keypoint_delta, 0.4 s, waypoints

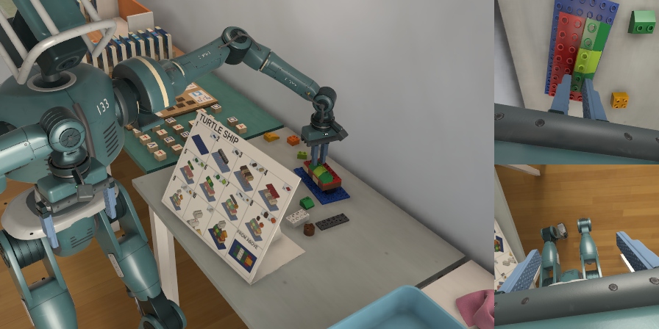R -299 683 785, 0 100 0, -73 0 -69, 110. L 229 952 1407, 0 100 0, -92 0 -38, 18. Base. Camera 1795, 1 57 82, 100 -1 0

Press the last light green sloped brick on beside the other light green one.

R500500500 L494477522474500494525500507
